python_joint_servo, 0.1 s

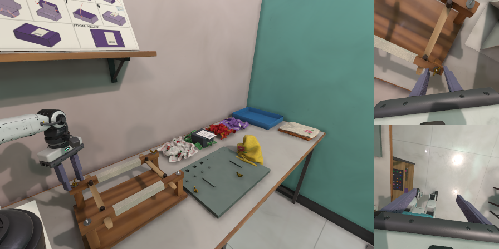R joints 135 32 -106 94 -52 97 -121, 416 -145 416, 0 0 -100, 0 -100 0, 128. L joints 80 116 -92 76 -83 80 -98, 145 736 149, 0 0 -100, -84 -54 0, 44. Torso joints 392. Base. Head 49 24. Camera 131 69 616, 60 69 -41, 75 -66 0
right.servo_j([2.350, 0.560, -1.850, 1.634, -0.916, 1.697, -2.119])
right.gripper.move(0.128)
left.servo_j([1.396, 2.029, -1.612, 1.333, -1.446, 1.395, -1.711])
left.gripper.move(0.044)
torso.move(0.392)
base.move(0.000, 0.000, 0.000)
head.move(0.849, 0.421)

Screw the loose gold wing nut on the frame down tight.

left.servo_j([1.364, 2.029, -1.602, 1.336, -1.430, 1.380, -1.240])
